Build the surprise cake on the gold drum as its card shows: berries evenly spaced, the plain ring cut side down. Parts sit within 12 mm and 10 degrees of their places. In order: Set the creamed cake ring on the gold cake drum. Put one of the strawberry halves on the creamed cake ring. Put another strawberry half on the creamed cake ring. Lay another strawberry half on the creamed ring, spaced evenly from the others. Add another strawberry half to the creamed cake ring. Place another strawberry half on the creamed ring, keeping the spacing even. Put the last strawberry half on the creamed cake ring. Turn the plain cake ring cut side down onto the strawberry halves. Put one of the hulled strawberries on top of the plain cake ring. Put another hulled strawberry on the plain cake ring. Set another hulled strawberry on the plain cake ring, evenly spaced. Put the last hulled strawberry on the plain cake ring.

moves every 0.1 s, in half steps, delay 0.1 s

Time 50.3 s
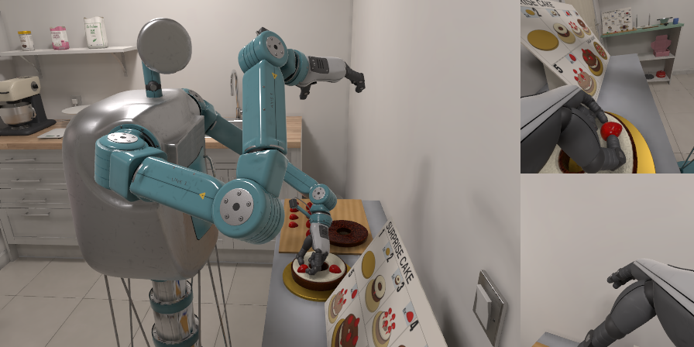C521 R537538470522562575597480487096t515488623i521606624m504606625e493571392 L525667488451585482466501594015t518475607i517433608m506456566e498610573

L501460537499506494500t499502500m500500506e504474542
L501466572499512487500i500499499m500500506e490474566
L500480599500516484500m500500504e477476577
L499492611500516482500e469478577
L499502613498516481500e463480573
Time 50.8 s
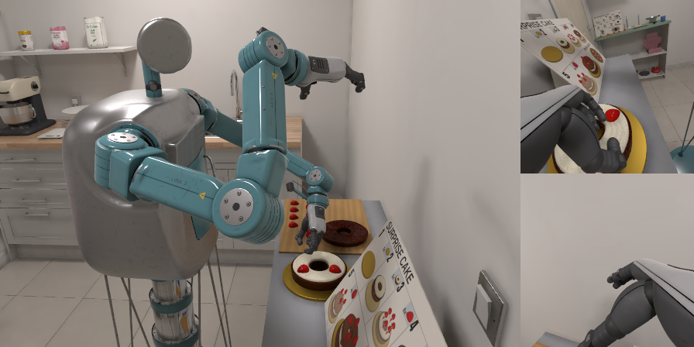C521 R537538470522562575597480487096t515488623i521606624m504606625e493571392 L525659505459590486475504597019t517477607i517429608m506456573e496604586

L499506613498518481500m500500501
L501506612501518480500
L501506614501516480500
L501504614500516482500
L499506613500516482500
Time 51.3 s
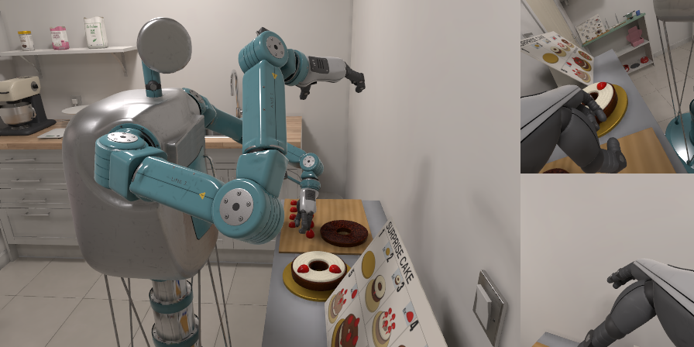C521 R537538470522562575597480487096t515488623i521606624m504606625e493571392 L525661535474596490490508599019t517477607i517429608m506456574e485598604

L499508611500516482500
L501506614501518480500
L501506614499518479500e469468535
L501506614498516481500
L501506614500516482500
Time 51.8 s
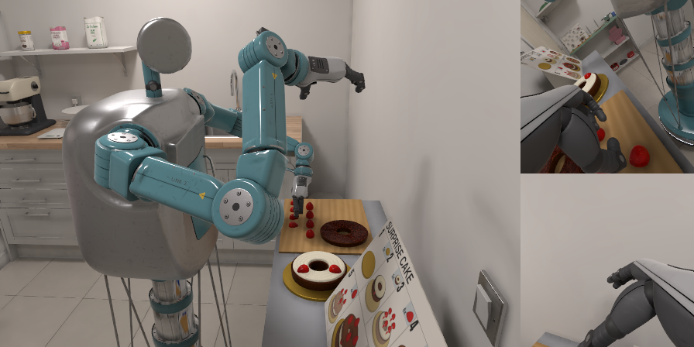C521 R537538470522562575597480487096t515488623i521606624m504606625e493571392 L526662565491599492507508599019t517477607i517429608m506456574e475591615

L501506614501518480500
L501508614501518480500
L501508614501516480500
L499506611501516480500
L500506609501516480500
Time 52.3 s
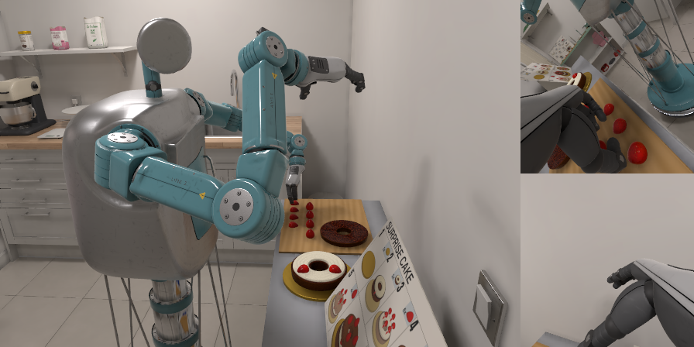C521 R537538470522562575597480487096t515488623i521606624m504606625e493571392 L526664596508599492523506597019t517477607i517429608m506456574e469587620

L499506595500514484500
L501506572501510488500
L502504544502506492500
L500502518
hold
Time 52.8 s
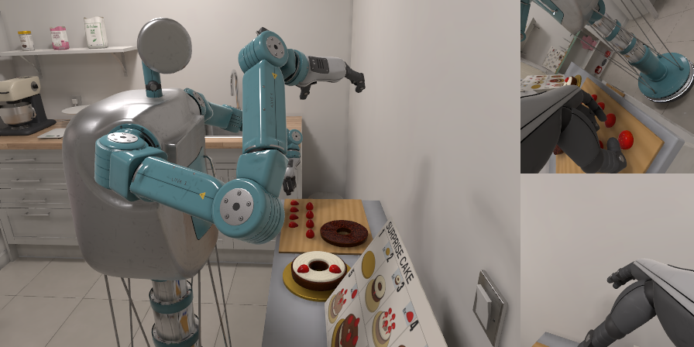C521 R537538470522562575597480487096t515488623i521606624m504606625e493571392 L526665615519598491532502595019t517477607i517429608m506456574e470588619

hold
hold
L505518497500498500500
L508536494500496500500
L510548492500496500500
L510550494
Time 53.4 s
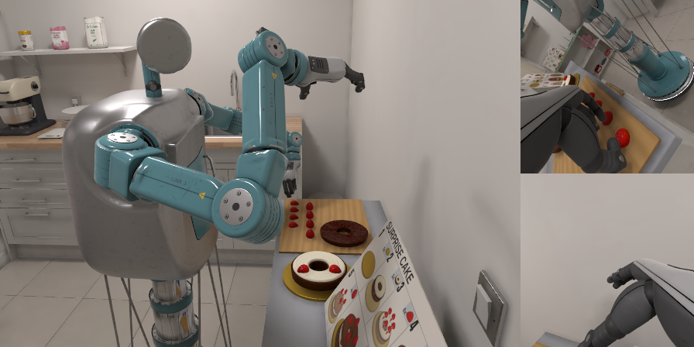C521 R537538470522562575597480487096t515488623i521606624m504606625e493571392 L527669614519598491531502595019t517477607i517429608m506456574e471591617

L509540496500498500500
L507528498
hold
L500506500
Lt499500500
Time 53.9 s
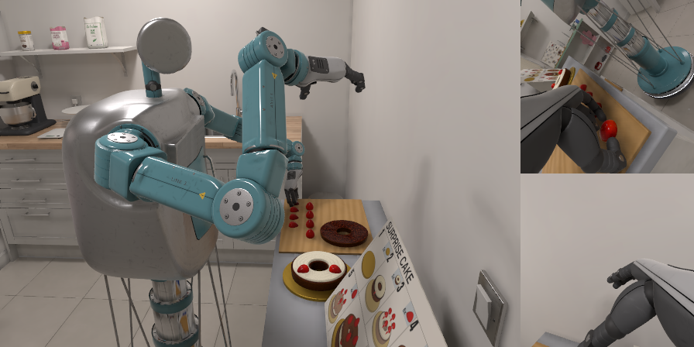C521 R537538470522562575597480487096t515488623i521606624m504606625e493571392 L529677614519598492529502596019t517477606i517429607m506456574e477597612

hold
hold
L500504500t500495501i500504501
L500502500
Li501504500
Li501505500
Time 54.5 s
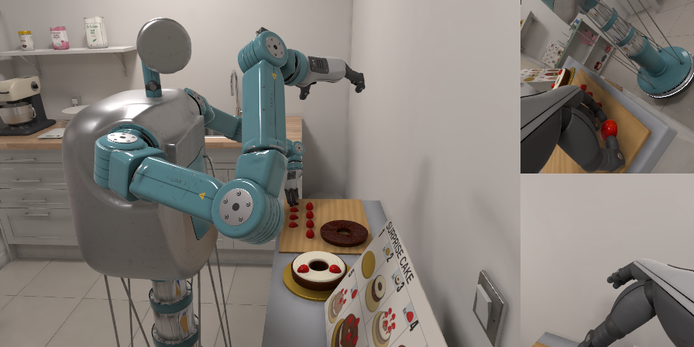C521 R537538470522562575597480487096t515488623i521606624m504606625e493571392 L529677614519598492529502596014t517473607i517433608m506456574e477597612

Lt501498500
Lt500502500i500501500
Lt500499499i500502499m500500497
hold
L498502500t501497499i501503499m500500497
L498500500m500500497
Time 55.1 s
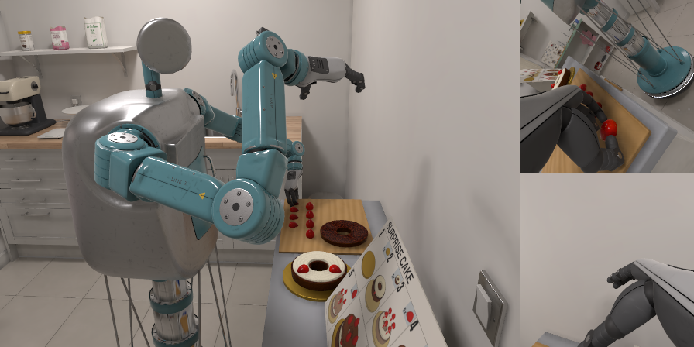C521 R537538470522562575597480487096t515488623i521606624m504606625e493571392 L529677614519598492529502596013t517473606i518434607m506456571e476597612

hold
L500498500t500497499i500504499m500500497
L500496500
L500494500t500497499m500500497
L500482498e492480515
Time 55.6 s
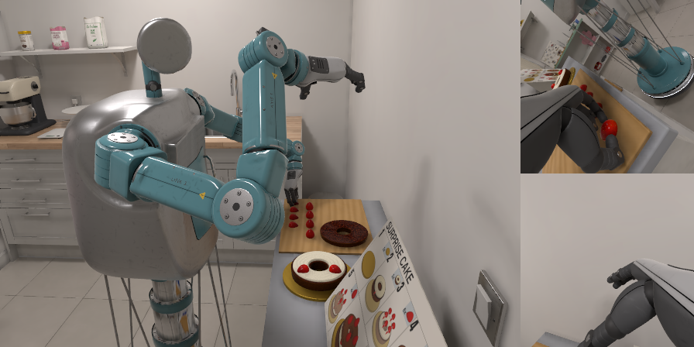C521 R537538470522562575597480487096t515488623i521606624m504606625e493571392 L529676613519598492529502596012t517473607i517435607m506456567e476596612

L501468496500498500500m500500497
L500450490500488500500
L501440478500476500500
L502438457500468500500
L503448437500464500500
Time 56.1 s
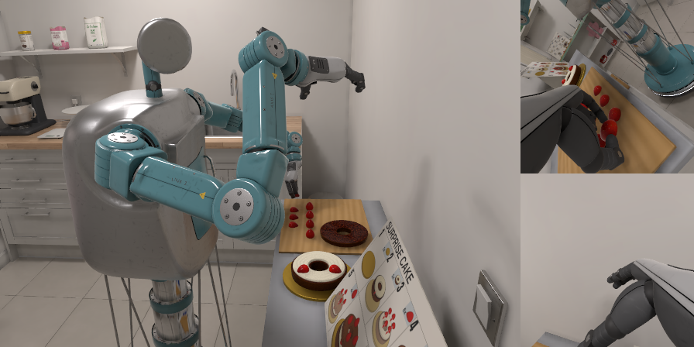C521 R537538470522562575597480487096t515488623i521606624m504606625e493571392 L529664609520598496515501599012t517473607i517435608m506456565e466585622

L505466423498462500500
L505482415498462500500
L506494411498464500500
L506498411498464500500
L506500411498462500500
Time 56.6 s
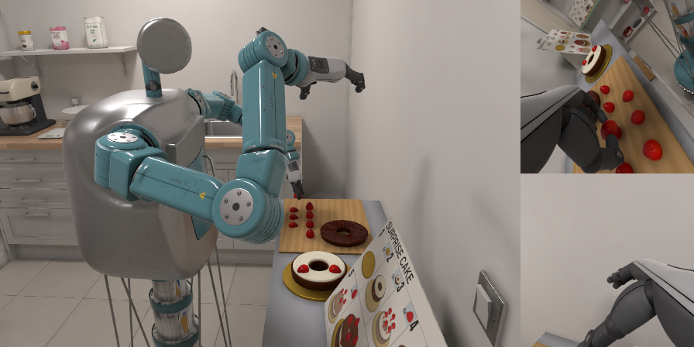C521 R537538470522562575597480487096t515488623i521606624m504606625e493571392 L531659589521598502484501599012t517473607i517435608m506456565e460577626

L505500413500462500500
L507500415498464500500
L506498419498466500500
L506500417498466500500
L507500415500464500500
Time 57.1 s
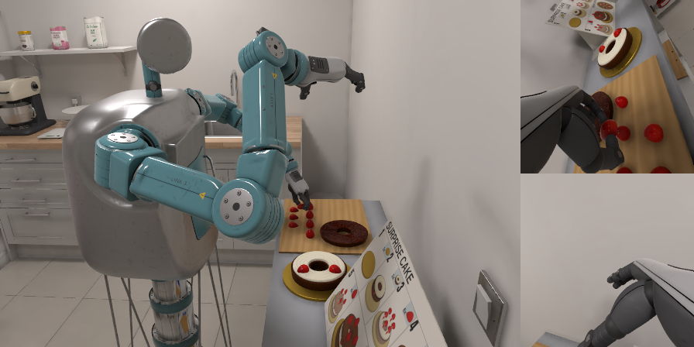C521 R537538470522562575597480487096t515488623i521606624m504606625e493571392 L532659567519598508453501588012t517473607i517435608m506456565e462579625

L509500414500462500500
L511500414500462498500
L509500414500462498500
L509498414500460498500
L509498414500460500500
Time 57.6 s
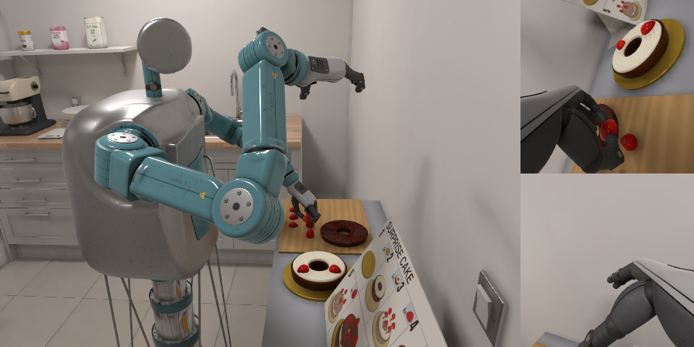C521 R537538470522562575597480487096t515488623i521606624m504606625e493571392 L534659544515598514427502568012t517473607i517435608m506456565e469598615

L509500414500462500500
L507500413500464498500
L507500413500464498500
L507504413500462500500
L507512415500462500500
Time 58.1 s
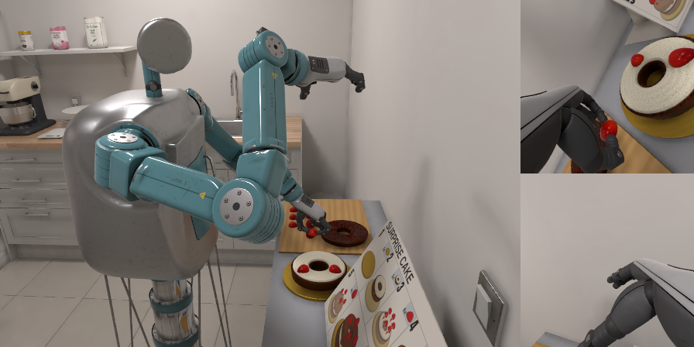C521 R537538470522562575597480487096t515488623i521606624m504606625e493571392 L537659519509598518406502535012t517473607i517435608m506456565e478622585

L506520427500468500500
L504530443500474500500
L502534466500484498500
L500530484
L499520494500500500500
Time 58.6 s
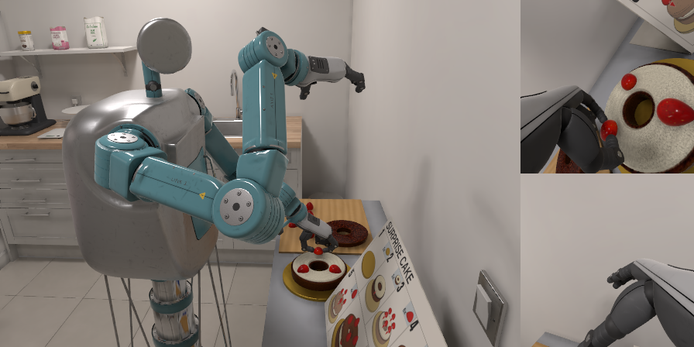C521 R537538470522562575597480487096t515488623i521606624m504606625e493571392 L538666506506598520401502516012t517473607i517435608m506456565e479627566

hold
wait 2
Lm500499500
L500498500t500499499i500502499
Lt500501500i500499500m500501500
L500494502m500501500
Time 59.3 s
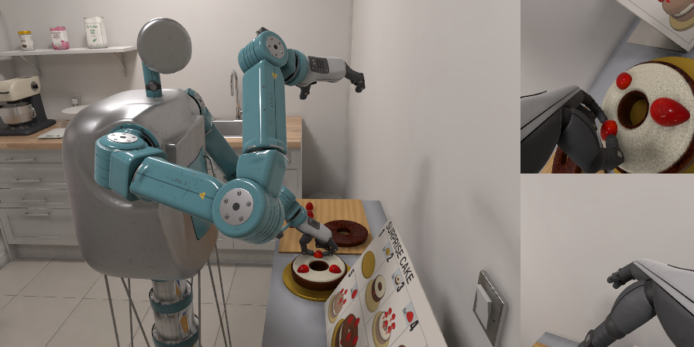C521 R537538470522562575597480487096t515488623i521606624m504606625e493571392 L538667506505598520401502516012t517473607i517434608m506455564e479628566

L499480506500502500500t500502500i500498500
L498466516500508500500t499504500i499496500m500500502
L497466538500520502500t500503500m500500506
L494474558499530504500t500502500i500497500m500500506
L492486572497536505500m500500506
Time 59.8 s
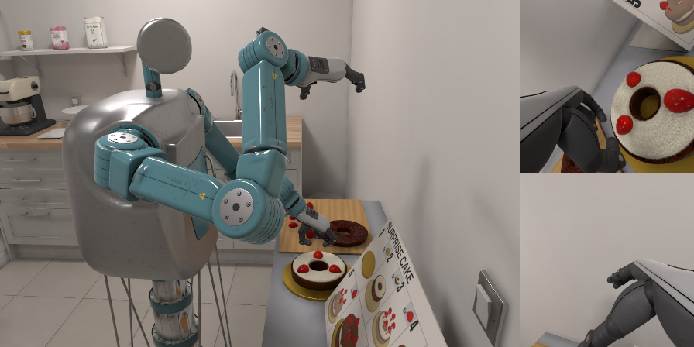C521 R537538470522562575597480487096t515488623i521606624m504606625e493571392 L537660513507598519404501529018t517477607i517430608m506457569e479625577

L491494576497538505500i500499500m500500504
L491502578497538503500m500500503e479446608
L491504578497538503500
L491506578497538505500
L491506576497538505500
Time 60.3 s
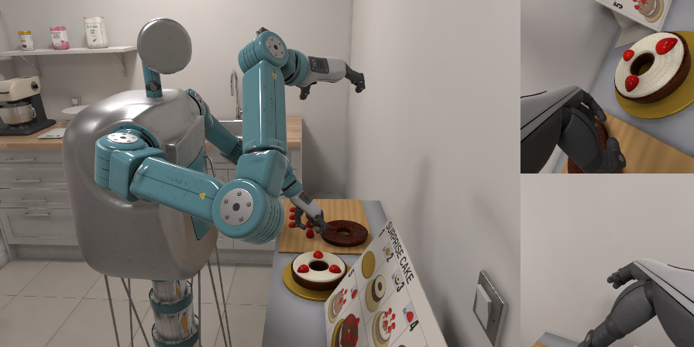C521 R537538470522562575597480487096t515488623i521606624m504606625e493571392 L535660531509599514418499558019t517477607i517429608m506457574e474614599

L491506578497538503500
L491506578497538503500
L491504578499538506500
L491506576499538506500
L491506576497538505500
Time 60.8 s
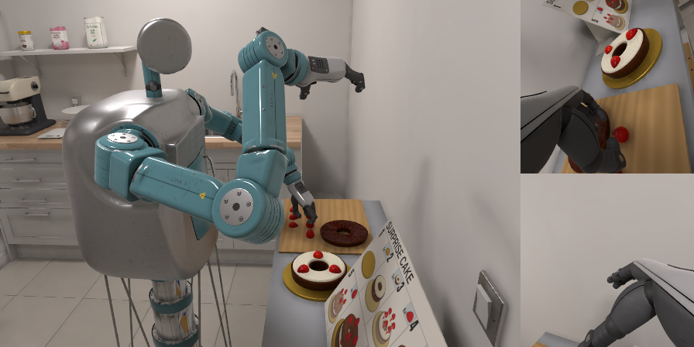C521 R537538470522562575597480487096t515488623i521606624m504606625e493571392 L532662552509599509443498582019t517477607i517429608m506457574e468595617

L493506579497538505500
L493504579497538503500
L491506576497540503500
L491506576497540505500
L492506574497540505500
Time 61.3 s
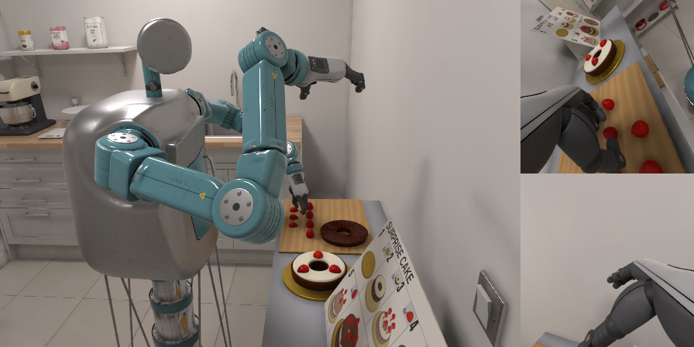C521 R537538470522562575597480487096t515488623i521606624m504606625e493571392 L530663573508600504475498597019t517477607i517429608m506457574e465585622

L492504574497540503500
L491506576497540503500
L492506574499538504500
L493504568499536504500
L494502556500528502500
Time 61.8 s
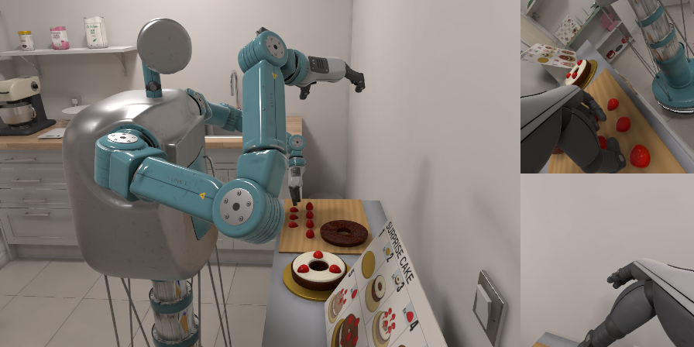C521 R537538470522562575597480487096t515488623i521606624m504606625e493571392 L527664594504600498513502599019t517477607i517429608m506457574e468588620

L497502538500520502500
L497502520
L499502506
hold
hold
L500500500500502500500
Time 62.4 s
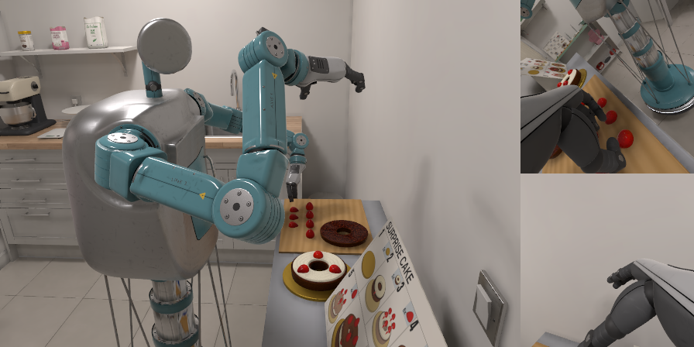C521 R537538470522562575597480487096t515488623i521606624m504606625e493571392 L526665599503600497521502598019t517477607i517429608m506457574e470589619

hold
L500500500500500500500
L500510500
L500528498
L501544496
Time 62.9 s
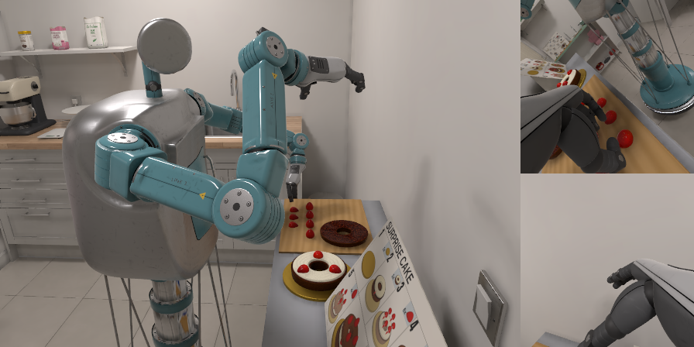C521 R537538470522562575597480487096t515488623i521606624m504606625e493571392 L526665599503600497522502598019t517477607i517429608m506457574e470590618

L501552496
L500546498
L500534500
L500520500
hold
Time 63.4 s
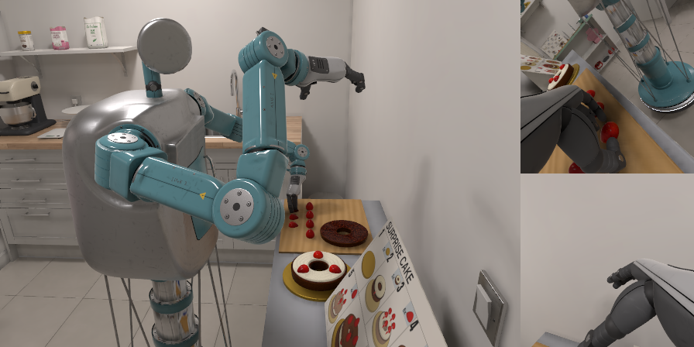C521 R537538470522562575597480487096t515488623i521606624m504606625e493571392 L526677599503600497522502598019t517477606i517429608m506457574e473597613

hold
L500504500t500501500
hold
Lt500498501i500502501
Lt500496501i500504501
L500502500i500504501
Lt501496500i501505500
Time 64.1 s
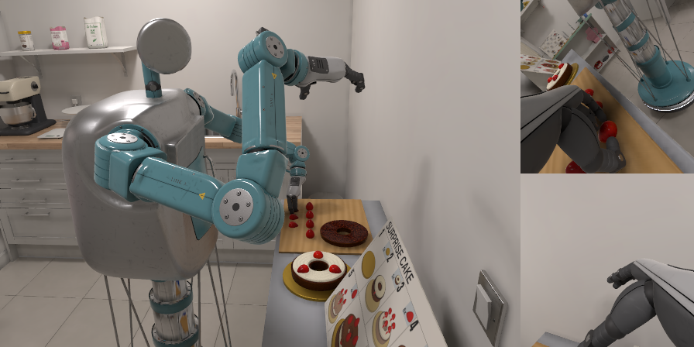C521 R537538470522562575597480487096t515488623i521606624m504606625e493571392 L526677599503600497522502598016t517475606i517432608m506457574e473597613

Li501505500
Lt500502500i500501500
Lt500500499i500502499
Lt500498499i500503499m500500497
hold
Lt500497499m500500497
L500502502i500504499m500500497
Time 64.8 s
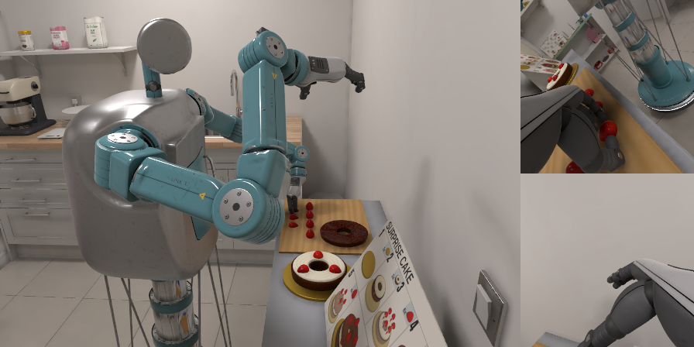C521 R537538470522562575597480487096t515488623i521606624m504606625e493571392 L526677599503600497522502598013t517473606i517434608m507457571e473597613

L500500502i501504499m500500497
hold
L500498502m500500497
L500494500
L500482498
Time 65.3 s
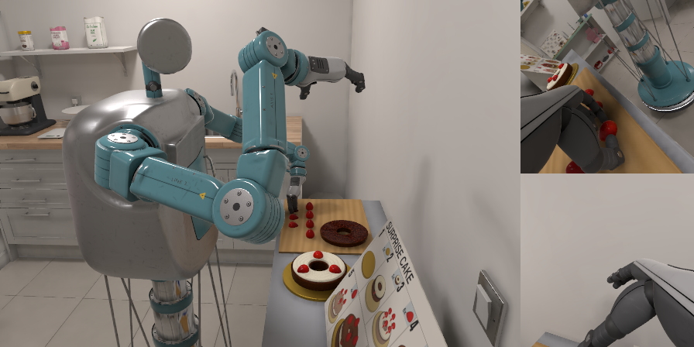C521 R537538470522562575597480487096t515488623i521606624m504606625e493571392 L526677599503600497522502598012t517473606i518434608m507457567e473597614

L501466494500498500500m500499498e494474517
L504442484500494500500
L508426469500488500500
L511434441500484500500
L515450415500484500500
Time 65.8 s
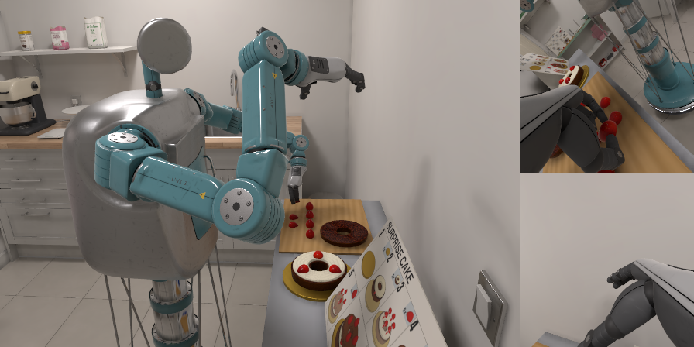C521 R537538470522562575597480487096t515488623i521606624m504606625e493571392 L528664594503600498516501599013t517473606i518434608m507456565e470589619

L521472400498484500500
L522490394498482500500
L522500392498482501500
L522500392498484500500
L522500392500484500500e531522473
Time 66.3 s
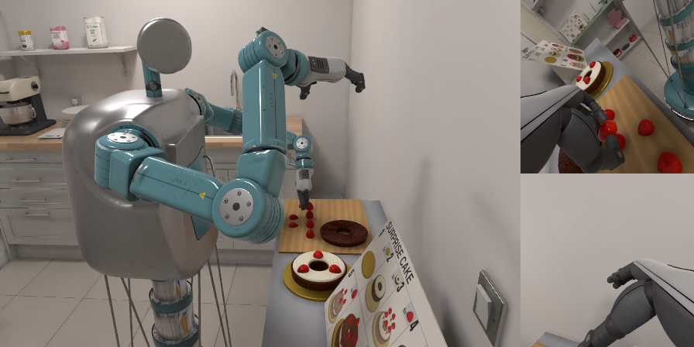C521 R537538470522562575597480487096t515488623i521606624m504606625e493571392 L533659567503600498500502600013t517473606i518434608m507456565e472590618

L521500392500482500500e536520470
L521500392498482500500
L520500394498482500500
L522500394500482500500
L522498392500482500500
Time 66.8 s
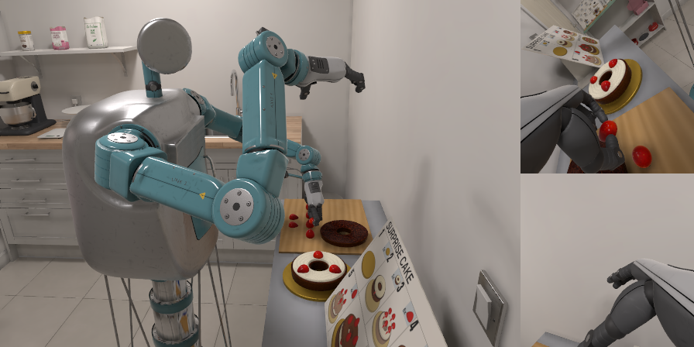C521 R537538470522562575597480487096t515488623i521606624m504606625e493571392 L539659539504600499485502599013t517473606i518434608m507456565e481597609

L523500392500482500500
L520500394498484500500
L520504394498484500500
L519510398500482500500
L517524414500484498500
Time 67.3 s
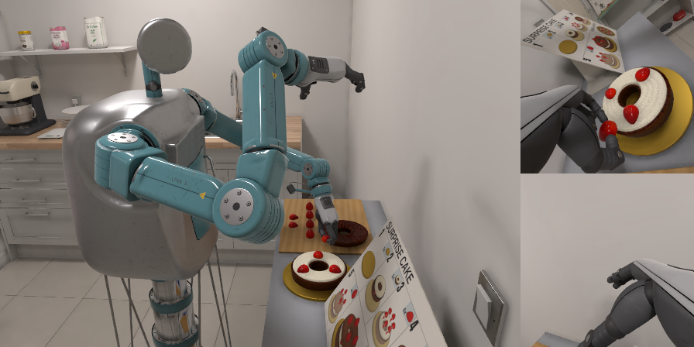C521 R537538470522562575597480487096t515488623i521606624m504606625e493571392 L546660508503600499468502595013t517473606i518434608m507456565e494606587

L514534435500488498500
L507538465
L501530486
L500516498
hold
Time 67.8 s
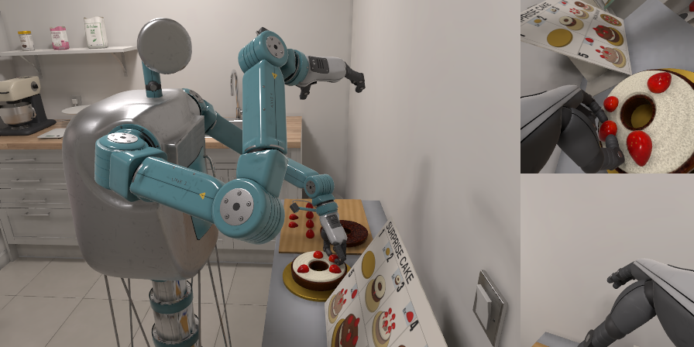C521 R537538470522562575597480487096t515488623i521606624m504606625e493571392 L548668498504600500463502593013t517473606i518434608m507456565e496610578

L500500500
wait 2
Lt500499500i500502499
L500498500t500501500i500501500
Li500499500
L500494502t500502500i500498500
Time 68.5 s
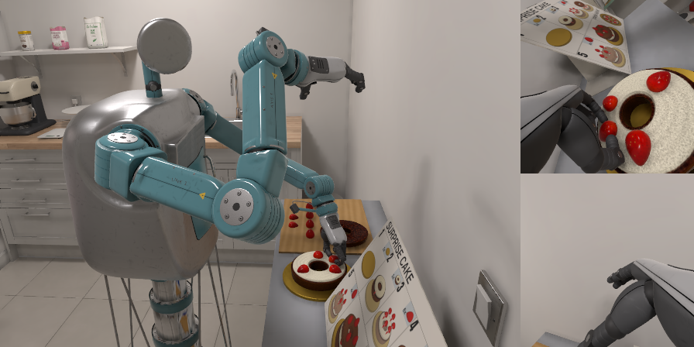C521 R537538470522562575597480487096t515488623i521606624m504606625e493571392 L548667498504600500463502593013t517473606i518434608m507456565e496610578

L498478508t500503500i500497500
L497464520500502502500i499496500m500501503
L489464551499508506500m500501506
L483474584500516510500m500500506
L478490604499518512500m500500506
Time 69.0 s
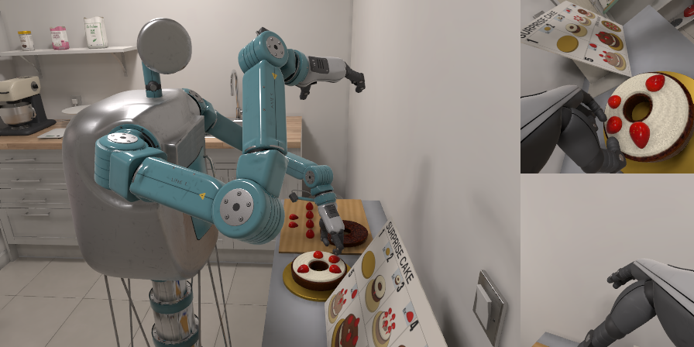C521 R537538470522562575597480487096t515488623i521606624m504606625e493571392 L545660509500600499468501595018t517477606i517430608m507457570e494606587

L478502608497518512500
L477508608499518512500m500500503
L477508608499520512500e473474551
L477508608499520512500
L478510608499518512500
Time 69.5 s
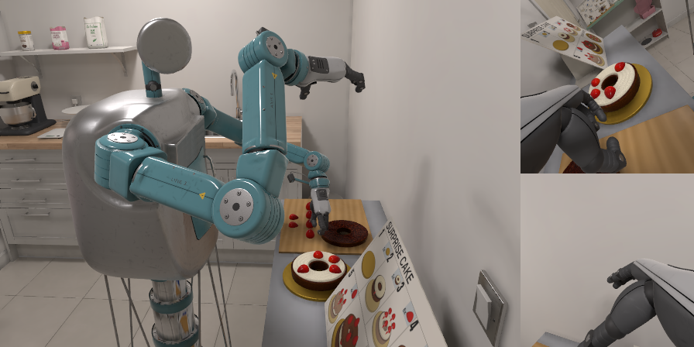C521 R537538470522562575597480487096t515488623i521606624m504606625e493571392 L539661537490599498485500599018t517477606i517430608m507456574e486600602

L478510608499518512500
L478510608499518512500
L478510608499520512500
L478510608501520513500
L478508604501518513500
